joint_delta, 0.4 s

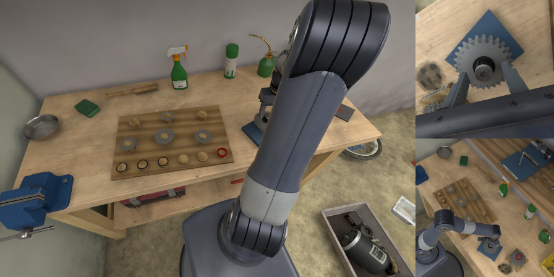R joints 35 31 90 0 59 -23, 417 -252 113, 1 0 -100, 22 98 0, 56. Torso joints 534. Camera 10 131 668, 55 -17 -82, -30 -95 0

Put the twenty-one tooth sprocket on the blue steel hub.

R438454522499523515540
